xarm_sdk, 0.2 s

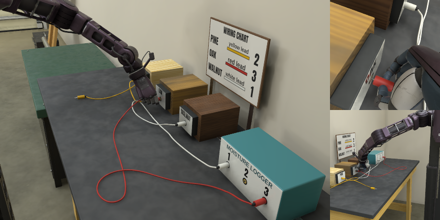R 50 -681 38, 25 -44 -86, -96 4 -29, 2, tips 14 28 90, 15 48 92, 5 38 53, -9 36 47, -18 35 43. Base. Camera -967 -229 586, 80 -38 -46, -43 -90 2
arm.set_servo_cartesian([50.4, -681.3, 37.7, -161.2, -24.5, -100.4])
arm.set_gripper_position(24)
arm.move_thumb(13.7, 27.9, 90.1)
arm.move_index(15.3, 47.9, 91.9)
arm.move_middle(5.3, 37.6, 52.9)
arm.move_ring(-8.5, 35.9, 47.1)
arm.move_little(-18.4, 35.0, 42.8)
base.move(0.0, 0.0, 0.0)

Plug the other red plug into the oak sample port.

arm.set_servo_cartesian([52.5, -688.7, 38.3, -161.3, -24.7, -100.2])
arm.set_gripper_position(0)
arm.move_thumb(17.0, 47.2, 78.5)
arm.move_index(20.4, 28.6, 76.8)
arm.move_middle(5.4, 37.6, 53.0)
arm.move_ring(-9.0, 35.4, 46.8)
arm.move_little(-17.8, 34.3, 43.5)
base.move(0.1, 0.0, 0.0)
